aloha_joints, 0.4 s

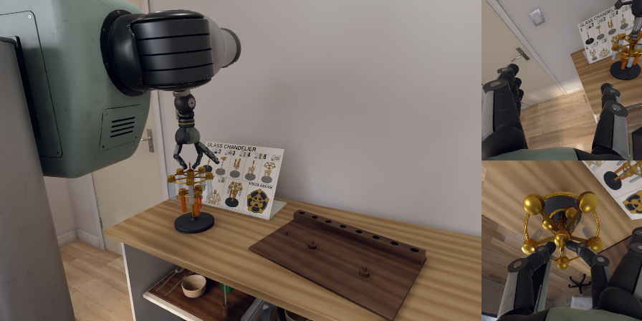R joints 99 -3 -115 65 -71 19 -138, 586 32 1047, -1 0 -100, 46 -89 0, 15, tips 0 -19 145, 23 102 129, 0 15 147, -23 103 129. L joints -31 32 66 142 -68 -4 136, 424 412 1217, 89 -24 -38, -40 -81 -43, 126, tips 0 76 145, 23 -74 147, 0 -74 147, -23 -74 147. Torso joints 878. Base. Camera -352 -468 1345, 92 29 -26, 29 -96 -3
[-0.549, 0.565, 1.150, 2.484, -1.194, -0.071, 2.373, 1.00, 0.000, 0.076, 0.145, 0.023, -0.074, 0.147, 0.000, -0.074, 0.147, -0.023, -0.074, 0.147, 1.726, -0.059, -2.003, 1.129, -1.235, 0.335, -2.416, 0.12, 0.000, -0.019, 0.145, 0.023, 0.102, 0.129, 0.000, 0.015, 0.147, -0.023, 0.103, 0.129, 0.878, 0.000, 0.000, 0.000]

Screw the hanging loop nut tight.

[-0.549, 0.565, 1.150, 2.484, -1.194, -0.071, 2.373, 1.00, 0.000, 0.076, 0.145, 0.023, -0.074, 0.147, 0.000, -0.074, 0.147, -0.023, -0.074, 0.147, 1.726, -0.059, -2.003, 1.129, -1.235, 0.335, -2.416, 0.00, 0.000, -0.011, 0.145, 0.023, 0.102, 0.130, 0.000, 0.007, 0.146, -0.023, 0.103, 0.129, 0.878, 0.000, 0.000, 0.000]
